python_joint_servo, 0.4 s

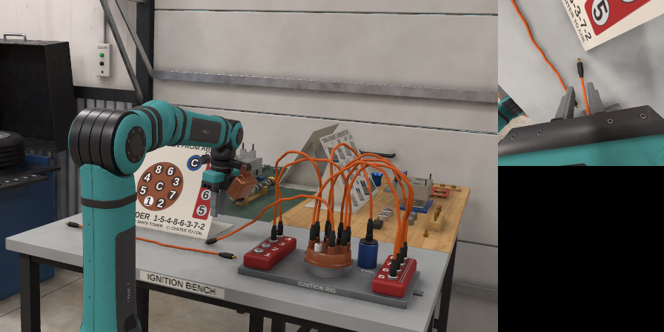R joints -7 -7 107 4 80 106, 578 73 108, 1 6 -100, 98 -18 0, 24. Base. Camera -795 -722 539, 87 45 -18, 46 -88 5
arm.servo_j([-0.115, -0.130, 1.861, 0.061, 1.393, 1.856])
arm.gripper.move(0.024)
base.move(0.000, 0.000, 0.000)

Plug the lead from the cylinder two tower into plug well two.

arm.servo_j([-0.129, -0.110, 1.979, 0.112, 1.225, 1.910])
